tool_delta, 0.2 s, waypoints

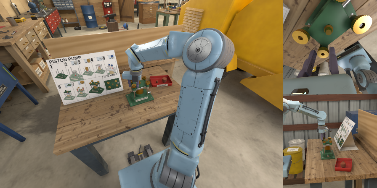R -28 419 518, 1 100 1, 99 -1 -13, 37. Base. Camera 573, 0 69 73, 100 0 0

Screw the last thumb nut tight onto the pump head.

R504498500500499469500 B501500500
